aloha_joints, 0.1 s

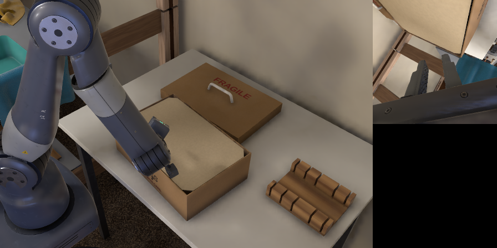R joints 45 32 124 69 66 -25, 371 -44 188, 51 69 -51, -74 5 -67, 25. Torso joints 480. Base. Camera -87 -653 914, 52 52 -68, 71 -70 0
[0.787, 0.554, 2.156, 1.198, 1.145, -0.428, 0.23, 0.480, 0.000, 0.000, 0.000]

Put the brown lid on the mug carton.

[0.581, 0.534, 2.074, 1.281, 0.960, -0.252, 0.23, 0.480, 0.000, 0.000, 0.000]
